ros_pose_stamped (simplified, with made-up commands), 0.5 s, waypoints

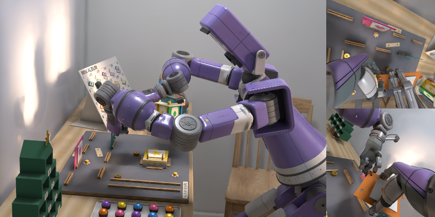R 548 68 182, 44 0 -90, 79 47 39, 87, tips 15 -5 125, 23 99 126, 6 95 125, -10 42 56. L 554 116 180, -54 -79 -28, -36 -8 93, 7, tips 18 -32 106, 18 -63 107, 7 -44 68, -10 -41 60. Base. Camera 365 1854 763, 4 -96 -28, -100 -5 6
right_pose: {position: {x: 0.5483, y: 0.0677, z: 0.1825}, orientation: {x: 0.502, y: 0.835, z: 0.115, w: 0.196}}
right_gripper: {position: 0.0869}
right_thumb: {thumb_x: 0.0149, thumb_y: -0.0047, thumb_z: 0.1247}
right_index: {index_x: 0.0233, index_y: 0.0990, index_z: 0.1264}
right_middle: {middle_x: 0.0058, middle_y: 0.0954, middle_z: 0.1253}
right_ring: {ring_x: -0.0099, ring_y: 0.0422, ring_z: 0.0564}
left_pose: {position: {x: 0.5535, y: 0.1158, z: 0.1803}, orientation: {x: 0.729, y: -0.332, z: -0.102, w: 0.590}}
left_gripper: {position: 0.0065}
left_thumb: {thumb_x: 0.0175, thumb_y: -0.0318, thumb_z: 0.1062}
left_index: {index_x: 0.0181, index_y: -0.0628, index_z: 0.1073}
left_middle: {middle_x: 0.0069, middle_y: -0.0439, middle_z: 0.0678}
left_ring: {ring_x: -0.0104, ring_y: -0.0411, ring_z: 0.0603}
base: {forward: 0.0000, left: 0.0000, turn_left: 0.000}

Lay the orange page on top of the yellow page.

right_pose: {position: {x: 0.5483, y: 0.0678, z: 0.1826}, orientation: {x: 0.502, y: 0.835, z: 0.115, w: 0.196}}
right_gripper: {position: 0.0723}
right_thumb: {thumb_x: 0.0148, thumb_y: 0.0052, thumb_z: 0.1260}
right_index: {index_x: 0.0235, index_y: 0.0983, index_z: 0.1265}
right_middle: {middle_x: 0.0059, middle_y: 0.0903, middle_z: 0.1252}
right_ring: {ring_x: -0.0099, ring_y: 0.0414, ring_z: 0.0569}
left_pose: {position: {x: 0.5630, y: 0.1492, z: 0.1868}, orientation: {x: 0.725, y: -0.366, z: -0.100, w: 0.575}}
left_gripper: {position: 0.0069}
left_thumb: {thumb_x: 0.0175, thumb_y: -0.0317, thumb_z: 0.1067}
left_index: {index_x: 0.0173, index_y: -0.0628, index_z: 0.1079}
left_middle: {middle_x: 0.0059, middle_y: -0.0439, middle_z: 0.0738}
left_ring: {ring_x: -0.0104, ring_y: -0.0401, ring_z: 0.0653}
base: {forward: -0.0001, left: 0.0000, turn_left: 0.000}
